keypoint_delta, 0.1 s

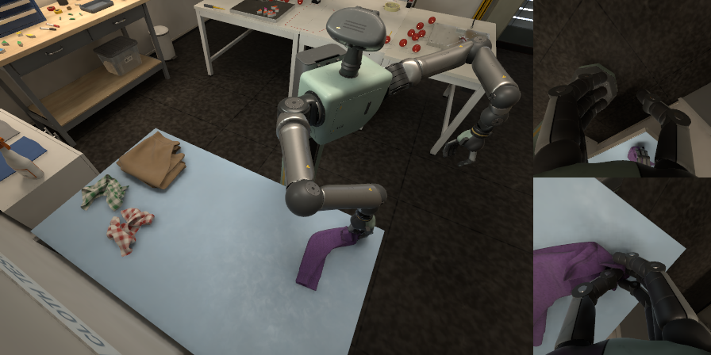R 393 987 459, 16 99 2, 98 -17 10, 0, tips 0 -7 145, 23 -4 144, 0 11 148, -23 0 144. L 831 829 732, 0 100 0, 27 0 -96, 43, tips 0 31 145, 23 -30 146, 0 -30 147, -23 -30 147. Base. Camera 1824, 0 80 60, 100 0 0

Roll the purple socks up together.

R478497498534494504525491503t500510495i500499499m500490496r500500500 L500500500501500496499500504t500500500i500500500m500500499r500500499 B500500500
